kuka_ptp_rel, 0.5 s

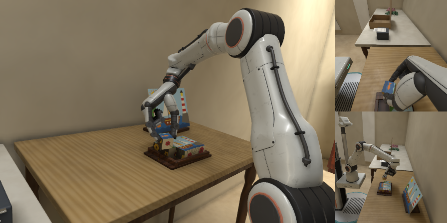R joints 25 26 81 -112 -123 138, 501 -118 103, -49 1 -87, 34 92 -18, 19, tips 21 39 176, 22 95 178, 9 64 90, -14 60 80, -31 60 72. Torso joints 335. Base. Camera -23 416 349, 69 -70 -21, -69 -71 11

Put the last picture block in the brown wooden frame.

PTP_REL {A1 -4.45, A2 3.31, A3 -3.79, A4 -4.48, A5 -11.72, A6 2.61}
GRIP(3.3)
